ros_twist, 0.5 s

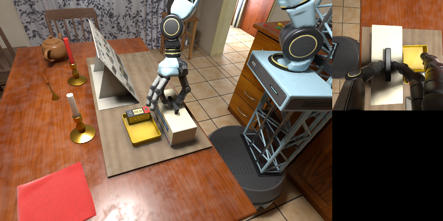R 575 143 136, -5 41 -91, 97 25 6, 17, tips 0 -21 175, 30 95 176, 0 20 178, -30 95 176. Camera 681 741 648, -10 -72 -68, -100 7 7

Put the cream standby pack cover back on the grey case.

twist: {linear: {x: -0.005, y: -0.002, z: 0.055}, angular: {x: 0.00, y: 0.00, z: 0.00}}
gripper: {position: 0.029}
thumb: {thumb_x: 0.000, thumb_y: -0.011, thumb_z: 0.002}
index: {index_x: 0.000, index_y: 0.054, index_z: -0.034}
middle: {middle_x: 0.000, middle_y: 0.011, middle_z: 0.001}
ring: {ring_x: 0.000, ring_y: 0.052, ring_z: -0.032}
